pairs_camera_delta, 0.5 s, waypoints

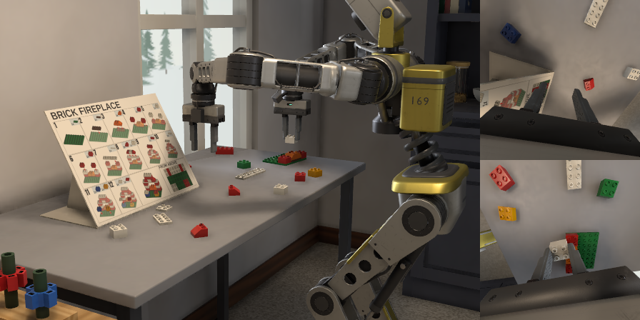R 169 -79 2059, -1 98 22, -90 -10 43, 30. L -102 -36 1780, 0 98 22, 90 9 -42, 50. Base. Camera 479, 0 -98 -22

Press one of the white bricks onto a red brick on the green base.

R: position x=+38 y=-1 z=+99 rotation rx=+0.0 ry=+10.6 rz=+2.0 grip=-10 | L: position x=+0 y=+0 z=+1 | base forward=+0 left=+0 turn_left=+0.0
